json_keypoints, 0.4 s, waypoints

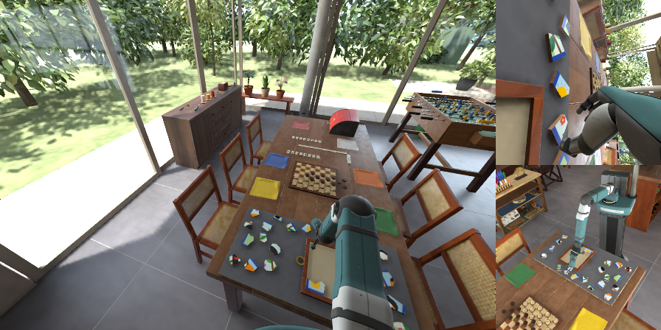R 668 -166 820, 23 -52 -82, 92 39 2, 37, tips 15 11 124, 15 83 126, 6 44 74. Base. Camera 26 183 1744, 79 9 -61, 11 -99 0
{"arm": {"points": [639.8, -103.3, 918.6, 641.4, -176.9, 819.7, 694.0, -154.8, 820.5], "thumb": [15.3, 11.0, 124.4], "index": [15.3, 82.5, 125.6], "middle": [6.2, 43.6, 74.3]}, "base": [0.0, 0.0, 0.000]}

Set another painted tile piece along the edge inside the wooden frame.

{"arm": {"points": [645.4, -113.9, 889.3, 647.2, -187.2, 790.3, 698.7, -166.4, 791.4], "thumb": [15.3, 12.9, 124.4], "index": [15.3, 80.5, 125.6], "middle": [6.3, 43.6, 73.8]}, "base": [0.1, 0.0, 0.000]}
